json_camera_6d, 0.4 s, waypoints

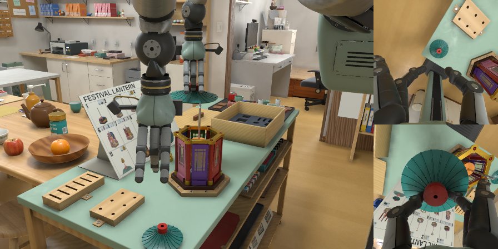R 22 -133 1028, 0 94 33, 0 33 -94, 39, tips 0 -30 145, 23 88 140, 0 27 146, -23 88 141. L -64 74 653, -2 95 32, 0 -32 95, 37, tips 0 28 145, 23 -101 131, 0 -26 147, -23 -101 131. Base. Camera 1310, 1 -94 -33
{"right": {"position": [0.022, -0.133, 1.028], "rotation": [1.000, -0.002, 0.002, 0.003, 0.329, -0.944], "gripper": 0.039, "thumb": [0.000, -0.030, 0.145], "index": [0.023, 0.088, 0.140], "middle": [0.000, 0.027, 0.146], "ring": [-0.023, 0.088, 0.141]}, "left": {"position": [-0.064, 0.074, 0.653], "rotation": [-1.000, -0.018, -0.005, 0.001, -0.320, 0.947], "gripper": 0.037, "thumb": [0.000, 0.028, 0.145], "index": [0.023, -0.101, 0.131], "middle": [0.000, -0.026, 0.147], "ring": [-0.023, -0.101, 0.131]}, "base": [0.000, 0.000, 0.000]}

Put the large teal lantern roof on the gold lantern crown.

{"right": {"position": [0.001, -0.148, 0.990], "rotation": [1.000, 0.000, 0.003, 0.002, 0.327, -0.945], "gripper": 0.024, "thumb": [0.000, -0.014, 0.140], "index": [0.023, 0.090, 0.140], "middle": [0.000, 0.003, 0.138], "ring": [-0.023, 0.087, 0.141]}, "left": {"position": [-0.064, 0.074, 0.652], "rotation": [-1.000, -0.018, -0.005, 0.001, -0.321, 0.947], "gripper": 0.037, "thumb": [0.000, 0.028, 0.145], "index": [0.023, -0.104, 0.128], "middle": [0.000, -0.027, 0.147], "ring": [-0.023, -0.103, 0.129]}, "base": [0.000, 0.000, 0.000]}
